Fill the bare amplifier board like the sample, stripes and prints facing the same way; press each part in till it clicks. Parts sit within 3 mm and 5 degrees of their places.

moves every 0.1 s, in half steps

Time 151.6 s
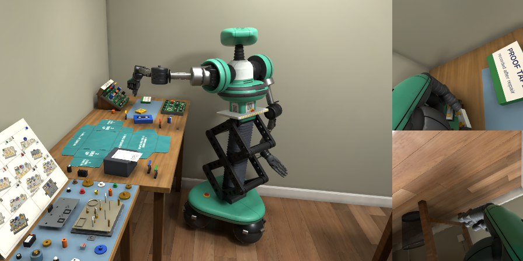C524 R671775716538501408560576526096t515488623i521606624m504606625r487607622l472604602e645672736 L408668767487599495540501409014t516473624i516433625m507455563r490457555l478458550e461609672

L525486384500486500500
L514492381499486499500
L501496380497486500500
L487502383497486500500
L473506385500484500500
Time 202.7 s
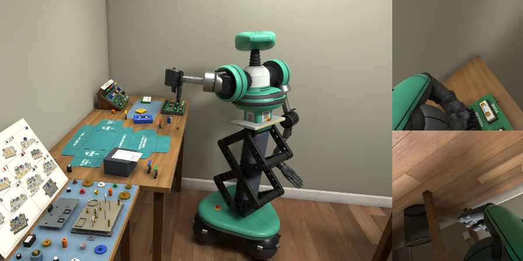C524 R689775683539501408560576526096t515488623i521606624m504606625r487607622l472604602e663672703 L485671772501600501494501400000t515459624i523451625m507451624r490458558l478459552e480609665

L497496500r500499498
L499478501
L500460500501500501500l500500499
L501458499
L501468499
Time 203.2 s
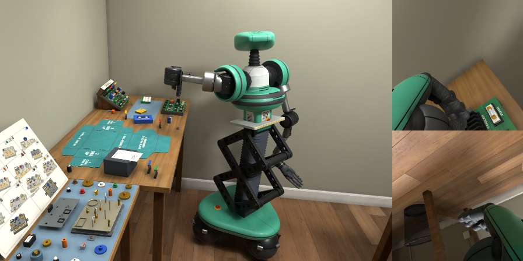C524 R689775684539501408560576526096t515488623i521606624m504606625r487607622l472604602e663672703 L485665772500600500494500400000t515458623i523450625m506450625r490457556l478458551e480607664

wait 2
L500500500
Lt501498500i500501500m500501500r499499499
Lr500500501l501500501
Lr500501503l501501503
L499500496500502500500r500501502l500501501
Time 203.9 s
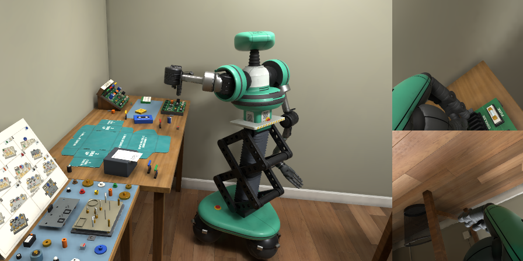C524 R689775684539501408560576526096t515488623i521606624m504606625r487607622l472604602e663672703 L485664772500600500494500400000t515459624i524450626m506450625r490458557l478459552e480606664

L496500476500506500500t500503500i500496500m500495500r500501502l500500501e496494479
L494500449500514500500t500514501i502485502m500484501r500500502l500501502
L490498417500522500500t500521500i501479500m501481500r500501506l501502506
L487500394499528499500t500518500i500481500m500481500l500501504
L486500384499530499500i499489499r500501505l500500503
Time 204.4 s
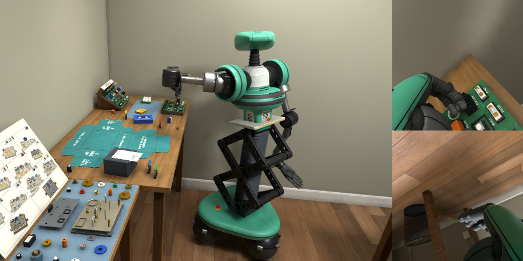C524 R689775684539501408560576526096t515488623i521606624m504606625r487607622l472604602e663672703 L483663758500600500481500402032t515477625i525430626m507430625r490459563l478461557e478606650

L487502383499530499500r500500502l500500502
L487502383500530500500t500502500r500500502
L487502383499532499500l501500501
L487504383499532499500
L487506383499532499500
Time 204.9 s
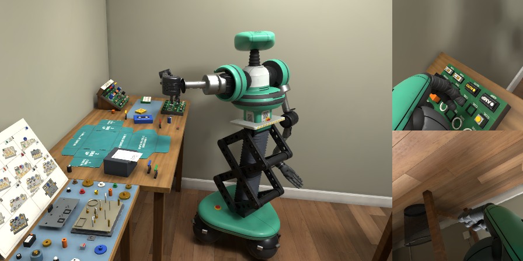C524 R688775684539501408560576526096t515488623i521606624m504606625r487607622l472604602e663672703 L480664732500600500458500409041t515481624i524426626m506425625r490459566l479461559e481609626

L487508383499530499500
L486510384497530500500
L487512391497530500500
L489514401499528499500
L492516421499522499500
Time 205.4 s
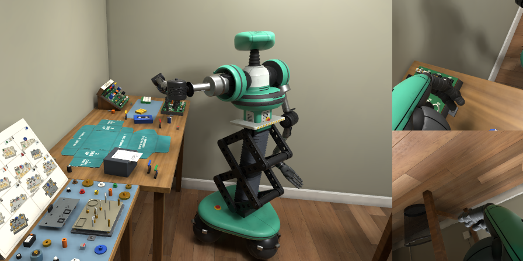C524 R689775684539501408560576526096t515488623i521606624m504606625r487607622l472604602e663672703 L477667702499600501435500424041t515481625i524426626m506425625r490459566l479461559e489608608

L494516443499514499500
L496512470499508499500
L497508489
hold
hold
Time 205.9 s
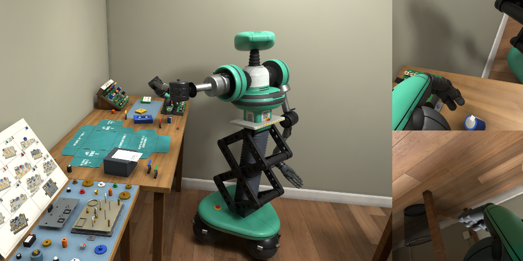C524 R688775684539501408560576526096t515488623i521606624m504606625r487607622l472604602e663672703 L476669694500600501430501429041t515481625i524426626m506425625r490459566l479461559e492608605

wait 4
L500498500
hold
hold
hold
L501520501499500501500
L500540503
L500544503
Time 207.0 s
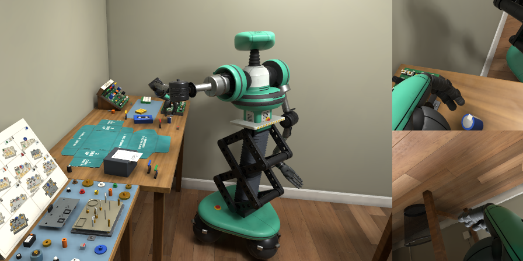C524 R689775684539501408560576526096t515488623i521606624m504606625r487607622l472604602e663672703 L476672694500600500430500429041t515481625i524426626m506425625r490459566l479461559e491609605

L499532501
L500520500
L500512500
L500506500
hold
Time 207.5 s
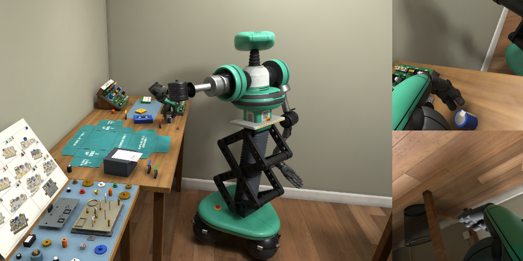C524 R688775684539501408560576526096t515488623i521606624m504606625r487607622l472604602e663672703 L475678694500600500430500429041t515481625i524426626m506425625r490459566l479461559e490609606

hold
hold
Lt500494500i500506500m500505500
hold
Lt500495500i500506500m500505500
Lt500495500i500506500m500505500
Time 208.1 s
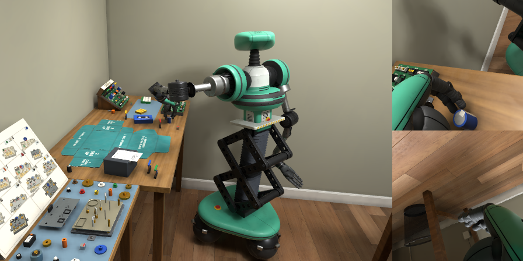C524 R688775684539501408560576526096t515488623i521606624m504606625r487607622l472604602e663672703 L475678694500600500430500429029t515475625i524432626m506430625r490459566l479461559e490609606

Lt500496500i500506500m500505500
Lt500495500i500507500m500506500
Lt500495500i500507500m500506500
Lt500500499i500502500m500506500
Lt500498500i499503499m500501500
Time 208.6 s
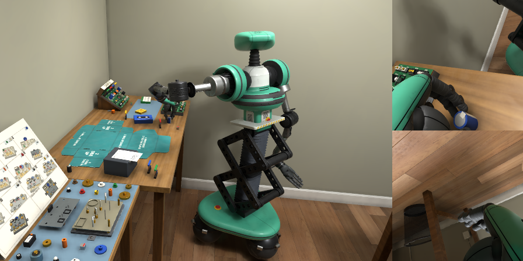C524 R689775684539501408560576526096t515488623i521606624m504606625r487607622l472604602e663672703 L475678694500600500430500429020t515473625i524439626m506438626r490459566l479461559e490609606

Lt501493498i499505498m500502498r500500499
Lt501487497i499507498m500503498r500500497l500500498
Lt501487497
L500494500m500504498r500500497l501500497
L500488500i498507498r500500497
